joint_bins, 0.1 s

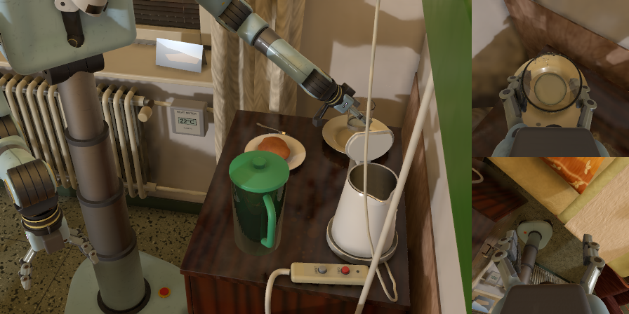R joints 29 0 85 0 -115 0, 515 -241 243, 0 0 -100, 0 -100 0, 104. L joints -6 44 65 -5 -52 88, 322 758 105, 16 73 -67, 98 -21 -1, 76. Torso joints 706. Camera 1264 -321 1075, -65 42 -64, 55 83 -1

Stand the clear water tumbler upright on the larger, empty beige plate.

128 128 128 128 128 128 255 129 127 124 127 130 128 153 128
